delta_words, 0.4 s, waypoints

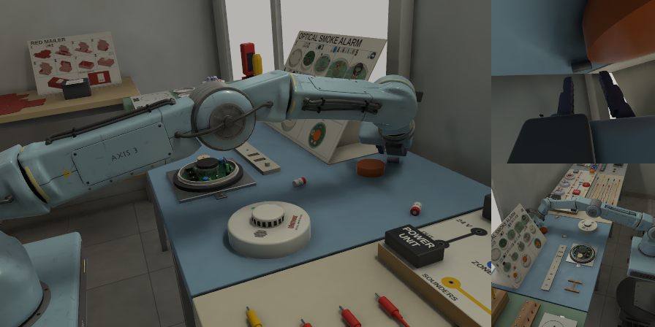R 313 351 850, 33 74 58, -87 0 50, 36. Base. Camera 384, -4 38 92, 100 9 0

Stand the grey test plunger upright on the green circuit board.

R left 1 down 15 tipright 1 B500500500
